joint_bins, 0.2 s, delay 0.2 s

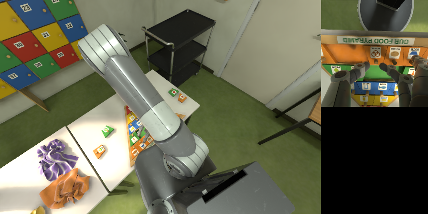R joints -25 46 -23 143 -64 -19 -25, 356 4 65, 0 -1 -100, -27 96 -1, 25, tips 0 -25 176, 30 106 170, 0 24 178, -30 104 171. Torso joints 841. Base. Camera 1 126 946, 47 -24 -85, -45 -89 0

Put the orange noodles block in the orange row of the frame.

140 130 112 116 82 114 114 50 128 128 128 128 130 126 128 128 128 128 132 125 128 128 128 128
